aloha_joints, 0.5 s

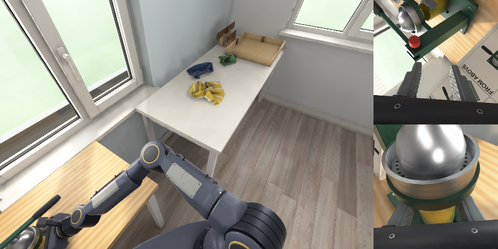R joints -24 103 45 72 2 -10 96, 323 429 74, 3 90 -44, 100 -3 0, 56. L joints 78 22 -38 113 67 87 -103, 138 530 217, 84 -6 -54, -41 57 -71, 40. Torso joints 529. Base. Camera 46 -25 802, 63 -24 -74, -36 -93 0
[1.360, 0.377, -0.657, 1.979, 1.168, 1.520, -1.791, 0.37, -0.420, 1.804, 0.790, 1.259, 0.040, -0.176, 1.683, 0.51, 0.529, 0.000, 0.000, 0.000]

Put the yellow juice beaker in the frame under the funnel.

[1.360, 0.376, -0.657, 1.980, 1.168, 1.520, -1.791, 0.37, -0.405, 1.797, 0.790, 1.284, 0.037, -0.186, 1.681, 0.65, 0.529, 0.000, 0.000, -0.001]
